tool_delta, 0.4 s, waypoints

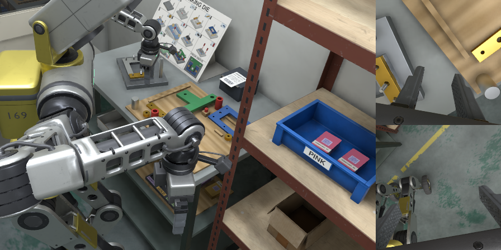R 35 669 532, 0 100 0, 16 0 -99, 110. L -66 896 1325, 0 100 1, -22 1 -98, 40. Base. Camera 985, 6 65 76, 100 -10 0

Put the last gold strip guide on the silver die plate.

L546568510500500551503 B500500500
